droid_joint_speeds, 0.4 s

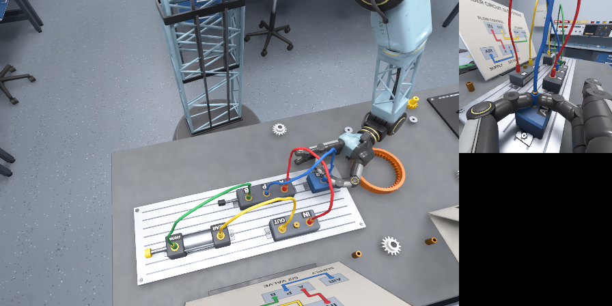R joints -21 88 16 79 92 -95 78, 698 104 66, 30 -93 -20, -95 -31 0, 4, tips 0 -16 158, 30 102 174, 0 12 161, -30 95 176. Torso joints 776. Base. Camera 906 -273 781, -48 18 -86, 37 93 -2

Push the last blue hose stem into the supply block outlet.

[0.00, 0.00, 0.00, 0.00, 0.00, 0.00, 0.00, 1.00, 0.000, 0.000, 0.000, 0.000, 0.000, 0.000, 0.000, 0.000, 0.000, 0.000, 0.000, 0.000, 0.001, 0.000, 0.000, 0.000]
